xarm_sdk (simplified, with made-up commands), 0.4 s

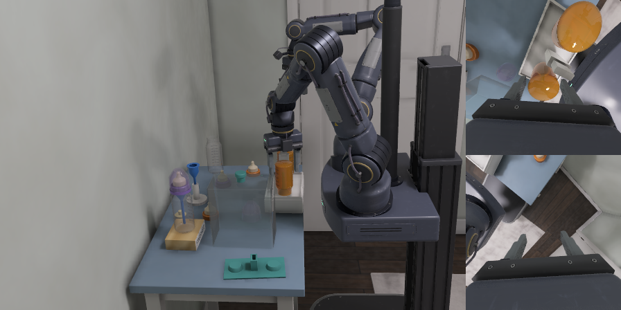R 278 -380 1080, 0 0 -100, 71 -71 0, 70. L 317 34 935, 0 0 -100, -93 -36 0, 71. Base. Camera 249 1444 1571, 15 -91 -38, -99 -13 -7
right.set_servo_cartesian([278.2, -379.8, 1080.1, 179.9, -0.1, 45.1])
right.set_gripper_position(543)
left.set_servo_cartesian([317.4, 34.2, 934.8, 179.9, 0.1, -69.2])
left.set_gripper_position(546)
base.move(0.0, 0.0, 0.0)

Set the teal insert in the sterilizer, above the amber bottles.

right.set_servo_cartesian([278.2, -379.7, 1080.2, 179.8, 0.0, 45.1])
left.set_servo_cartesian([318.1, 37.4, 965.7, 180.0, 0.0, -69.2])
base.move(-0.2, 0.1, 0.0)
